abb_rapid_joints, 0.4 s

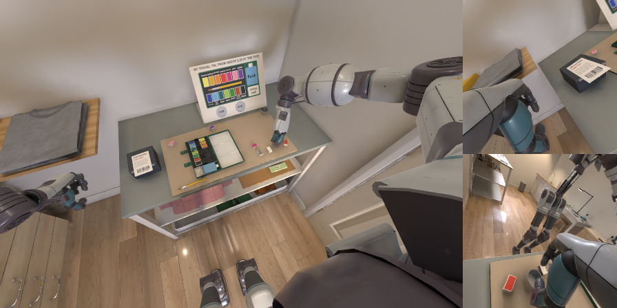R joints 82 57 -105 80 121 -82 -128, 541 -408 59, -1 3 -100, -78 63 3, 18, tips 24 31 133, 26 85 136, 9 55 93. L joints -2 83 -20 124 32 -47 62, 483 441 112, -1 0 -100, -100 -8 1, 17, tips 24 -32 133, 26 -84 135, 8 -54 93. Torso joints 565. Camera 100 -22 732, 53 -17 -83, -31 -95 0
T_ROB_R: MoveAbsJ [82.3,57.5,-104.6,79.6,120.7,-82.3,-128.2], vmax, fine, tool0;
T_ROB_R: g_MoveTo 17.7;
T_ROB_R: Set_thumb [24.0,31.5,133.1];
T_ROB_R: Set_index [25.5,84.6,135.6];
T_ROB_R: Set_middle [8.8,54.7,93.1];
T_ROB_L: MoveAbsJ [-2.4,82.9,-19.9,124.0,32.0,-46.8,62.2], vmax, fine, tool0;
T_ROB_L: g_MoveTo 16.9;
T_ROB_L: Set_thumb [24.3,-32.0,132.9];
T_ROB_L: Set_index [25.7,-84.0,134.9];
T_ROB_L: Set_middle [8.4,-54.4,92.9];
Set_torso [564.5];

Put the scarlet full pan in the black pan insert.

T_ROB_R: MoveAbsJ [80.6,56.8,-105.8,73.4,117.9,-85.7,-138.6], vmax, fine, tool0;
T_ROB_R: g_MoveTo 17.9;
T_ROB_R: Set_middle [8.9,54.7,92.4];
T_ROB_L: MoveAbsJ [-2.4,82.9,-19.9,123.9,32.1,-46.8,62.1], vmax, fine, tool0;
T_ROB_L: g_MoveTo 17.2;
T_ROB_L: Set_thumb [24.2,-31.7,133.0];
T_ROB_L: Set_index [25.7,-84.2,134.9];
T_ROB_L: Set_middle [8.4,-54.4,92.8];
